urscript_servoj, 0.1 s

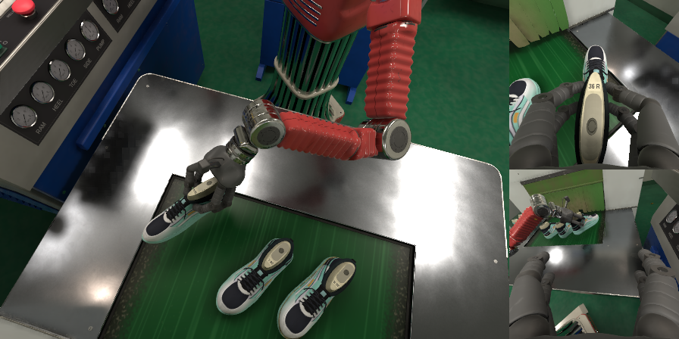R joints 60 30 -31 135 64 -81 120, 471 -14 321, 46 74 -49, 79 -59 -17, 126, tips 18 -74 147, 18 74 147, -18 74 147, -18 -74 147. L joints 38 50 -17 105 -143 75 -61, 654 428 144, 72 8 -69, 11 -99 0, 24, tips 18 21 144, 18 -19 144, -18 -27 145, -18 27 145. Torso joints 321. Camera 654 645 753, -22 -33 -92, -88 48 4
servoj([1.0442, 0.5254, -0.5358, 2.3575, 1.1201, -1.4206, 2.0896]) # right
rq_move(0) # right
set_thumb([0.018, -0.074, 0.147]) # right
set_index([0.018, 0.074, 0.147]) # right
set_middle([-0.018, 0.074, 0.147]) # right
set_ring([-0.018, -0.074, 0.147]) # right
servoj([0.6708, 0.8812, -0.2880, 1.8354, -2.4912, 1.3072, -1.0642]) # left
rq_move(207) # left
set_thumb([0.018, 0.021, 0.144]) # left
set_index([0.018, -0.019, 0.144]) # left
set_middle([-0.018, -0.027, 0.145]) # left
set_ring([-0.018, 0.027, 0.145]) # left
set_torso([0.321])

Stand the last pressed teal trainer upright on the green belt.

servoj([1.0430, 0.5265, -0.5348, 2.3593, 1.1206, -1.4202, 2.0898]) # right
servoj([0.6722, 0.8906, -0.2794, 1.7333, -2.5313, 1.2574, -1.0476]) # left
rq_move(237) # left
set_thumb([0.018, -0.004, 0.132]) # left
set_index([0.018, 0.017, 0.124]) # left
set_middle([-0.018, 0.012, 0.127]) # left
set_ring([-0.018, -0.011, 0.127]) # left
